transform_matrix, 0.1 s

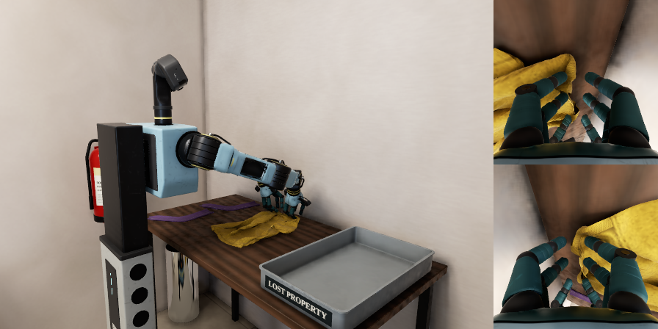R 663 -83 42, 36 26 -89, -93 0 -38, 24, tips 18 -21 131, 19 20 131, -19 19 131, -19 -20 131. L 661 36 40, 36 -26 -90, 93 0 37, 24, tips 18 20 131, 19 -20 131, -19 -19 131, -19 19 131. Base. Camera -483 -1104 562, 63 75 -18, 77 -64 0
right matrix: 0.099 -0.926 0.365 0.663 -0.965 0.000 0.263 -0.083 -0.244 -0.378 -0.893 0.042; gripper: 0.024; thumb: 0.018 -0.021 0.131; index: 0.019 0.020 0.131; middle: -0.019 0.019 0.131; ring: -0.019 -0.020 0.131
left matrix: 0.093 0.928 0.362 0.661 0.967 0.003 -0.256 0.036 -0.239 0.373 -0.896 0.040; gripper: 0.024; thumb: 0.018 0.020 0.131; index: 0.019 -0.020 0.131; middle: -0.019 -0.019 0.131; ring: -0.019 0.019 0.131
base: 0.000 0.000 0.000

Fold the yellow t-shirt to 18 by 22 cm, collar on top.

right matrix: 0.099 -0.925 0.366 0.666 -0.965 0.001 0.263 -0.082 -0.244 -0.379 -0.893 0.042; gripper: 0.025
left matrix: 0.093 0.928 0.360 0.664 0.966 0.002 -0.257 0.036 -0.239 0.372 -0.897 0.040; gripper: 0.025; ring: -0.019 0.020 0.131
